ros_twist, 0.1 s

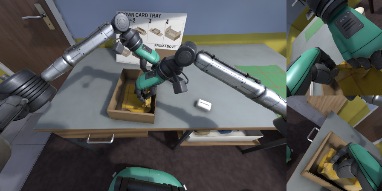R 423 45 878, -1 1 -100, -2 100 1, 0, tips 11 51 119, 21 55 125, 3 60 127, -12 51 122, -28 53 109. L 534 42 906, 1 1 -100, 0 100 1, 0, tips 17 -45 121, 16 -60 125, 3 -57 124, -12 -53 121, -27 -54 110. Base. Head 8 40. Camera 170 12 1222, 61 11 -78, 14 -99 -3

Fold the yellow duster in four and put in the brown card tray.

right_twist: {linear: {x: 0.001, y: 0.005, z: -0.034}, angular: {x: 0.00, y: 0.00, z: 0.00}}
right_gripper: {position: 0.000}
right_thumb: {thumb_x: 0.000, thumb_y: 0.000, thumb_z: 0.000}
right_index: {index_x: 0.000, index_y: 0.000, index_z: 0.000}
right_middle: {middle_x: 0.000, middle_y: 0.000, middle_z: 0.000}
right_ring: {ring_x: 0.000, ring_y: 0.000, ring_z: 0.000}
right_little: {little_x: 0.000, little_y: 0.000, little_z: 0.000}
left_twist: {linear: {x: 0.001, y: 0.005, z: -0.046}, angular: {x: 0.00, y: 0.00, z: 0.00}}
left_gripper: {position: 0.000}
left_thumb: {thumb_x: 0.000, thumb_y: 0.000, thumb_z: 0.000}
left_index: {index_x: 0.000, index_y: 0.000, index_z: 0.000}
left_middle: {middle_x: 0.000, middle_y: 0.000, middle_z: 0.000}
left_ring: {ring_x: 0.000, ring_y: 0.000, ring_z: 0.000}
left_little: {little_x: 0.000, little_y: 0.000, little_z: 0.000}
cmd_vel: {linear: {x: 0.000, y: 0.000}, angular: {z: 0.00}}
head: {pan: 0.00, tilt: 0.00}
